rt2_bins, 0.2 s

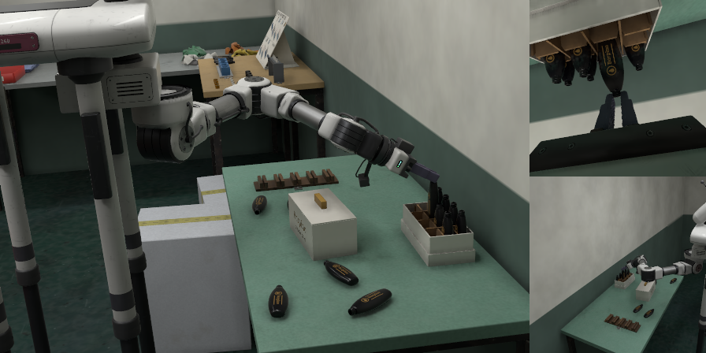R 836 -36 166, 86 -2 -51, 2 100 -1, 12. Base. Camera 305 -1492 708, 9 94 -33, 99 -12 -6

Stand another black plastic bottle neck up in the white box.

0 128 128 110 128 128 128 255 128 128 128
